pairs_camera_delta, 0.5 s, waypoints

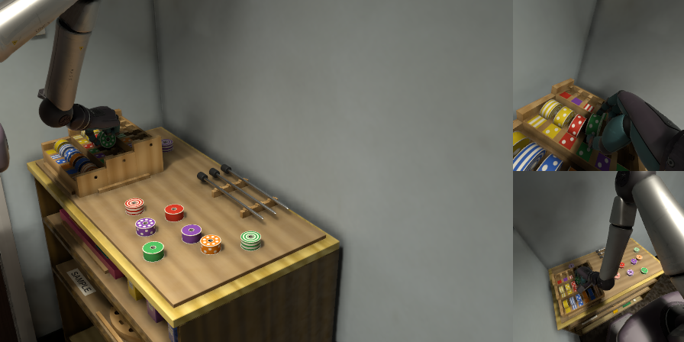R -415 -97 1638, -3 57 82, 68 -59 44, 26, tips 15 18 124, 15 74 126, 7 45 66, -10 42 59, -21 41 53. Base. Camera 784, 0 -89 -46

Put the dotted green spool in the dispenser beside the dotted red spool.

position x=+4 y=+12 z=+1 rotation rx=+9.1 ry=-2.9 rz=+6.0 grip=-15 thumb thumb_x=+0 thumb_y=+7 thumb_z=-1 index index_x=+1 index_y=-7 index_z=-1 middle middle_x=+0 middle_y=+0 middle_z=+0 ring ring_x=+0 ring_y=+0 ring_z=+0 little little_x=+0 little_y=+0 little_z=+0 | base forward=+0 left=+0 turn_left=+0.0
